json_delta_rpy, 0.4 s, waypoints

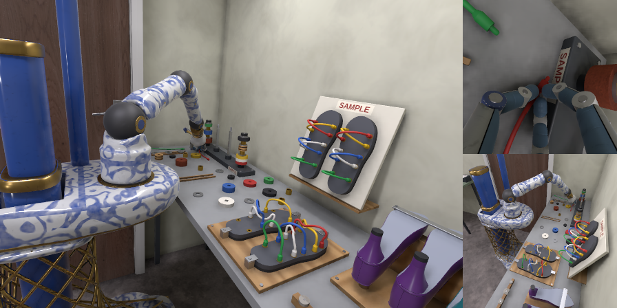R 542 565 17, 34 56 -75, 93 -13 33, 7, tips 0 -10 146, 10 6 147, -11 7 147. Base. Camera -50 -770 451, 50 82 -29, 86 -50 9

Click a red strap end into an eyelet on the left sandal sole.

{"arm": {"position": {"x": -2.2, "y": -1.5, "z": 15.1}, "rotation": {"roll": -0.1, "pitch": 0.0, "yaw": -0.4}, "grip": 0.00, "thumb": {"thumb_x": 0.0, "thumb_y": 7.2, "thumb_z": 0.6}, "index": {"index_x": -2.2, "index_y": -1.0, "index_z": -0.2}, "middle": {"middle_x": 6.2, "middle_y": -4.3, "middle_z": 0.3}}, "base": {"forward": -0.1, "left": 0.6, "turn_left": 0.0}}
